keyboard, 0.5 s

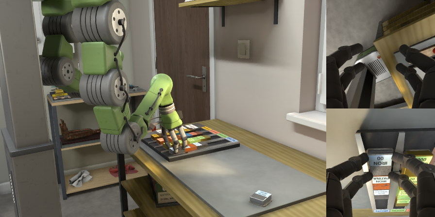R 33 445 1243, 19 97 11, -43 -2 90, 34, tips 19 -25 146, 18 25 146, -18 21 145, -18 -22 145. L -237 366 1599, 0 100 0, 100 0 -5, 58, tips 18 38 147, 18 -37 147, -18 -37 147, -18 36 147. Base. Camera 498, -1 23 97, 100 4 0

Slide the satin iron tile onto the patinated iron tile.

R> d4 w2 thumb 0 -17 5 index 0 25 9 middle 0 21 8 ring 0 -20 7
